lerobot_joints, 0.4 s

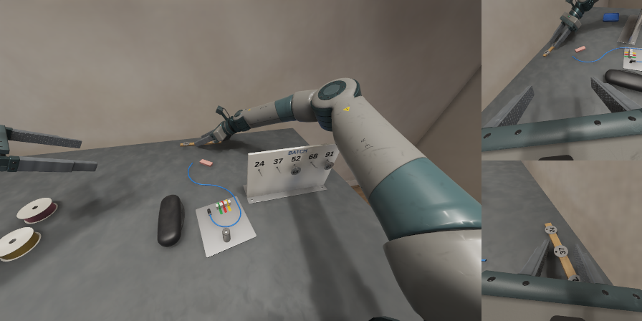R joints 104 13 -129 68 6 18 -77, 837 70 22, 39 75 -53, 89 -47 0, 54. L joints 43 75 -12 120 -77 72 -12, 553 353 181, 53 -58 -62, -77 -64 -6, 128. Torso joints 504. Camera 140 -12 441, 77 -13 -63, -16 -99 0
{"right_j1.pos": 103.6, "right_j2.pos": 13.3, "right_j3.pos": -129.4, "right_j4.pos": 67.6, "right_j5.pos": 6.1, "right_j6.pos": 17.9, "right_j7.pos": -77.0, "right_grip.pos": 42, "left_j1.pos": 43.3, "left_j2.pos": 74.8, "left_j3.pos": -11.8, "left_j4.pos": 119.7, "left_j5.pos": -76.5, "left_j6.pos": 72.2, "left_j7.pos": -11.9, "left_grip.pos": 100, "t1.pos": 504.2}

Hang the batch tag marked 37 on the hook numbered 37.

{"right_j1.pos": 103.5, "right_j2.pos": 13.3, "right_j3.pos": -129.5, "right_j4.pos": 67.6, "right_j5.pos": 6.1, "right_j6.pos": 17.8, "right_j7.pos": -77.0, "right_grip.pos": 21, "left_j1.pos": 43.3, "left_j2.pos": 74.8, "left_j3.pos": -11.8, "left_j4.pos": 119.7, "left_j5.pos": -76.5, "left_j6.pos": 72.2, "left_j7.pos": -11.9, "left_grip.pos": 100, "t1.pos": 504.2}
